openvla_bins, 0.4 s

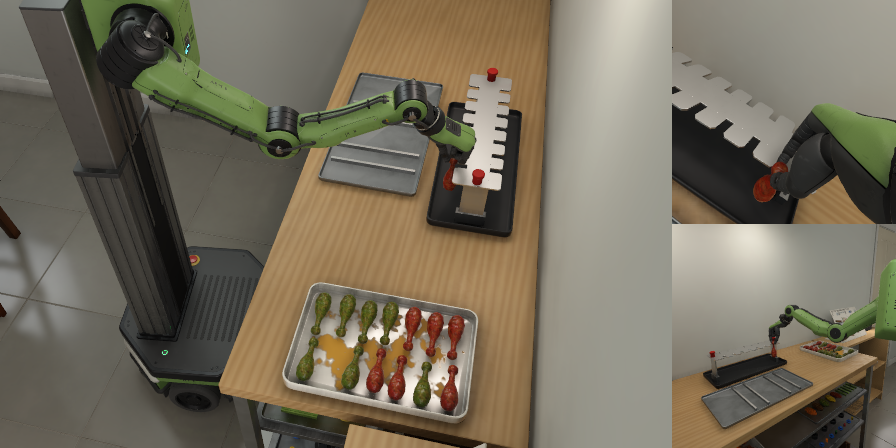R 269 -150 1539, 6 54 84, 99 6 -11, 5, tips 15 32 124, 16 60 126, 7 45 62, -10 43 56. Base. Camera 1200, -1 -67 -74

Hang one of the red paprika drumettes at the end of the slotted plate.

141 133 128 128 131 130 0 128 118 131 126 137 131 128 128 128 128 128 128 128 128 128
